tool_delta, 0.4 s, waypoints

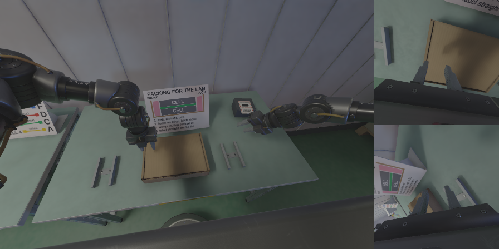R 276 552 427, -49 79 36, 75 60 -29, 40. L -178 560 317, 1 100 0, 99 -1 14, 40. Camera 702, 0 78 63, 100 0 0

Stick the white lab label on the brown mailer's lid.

R632542474531511532500 L531486478500500500500
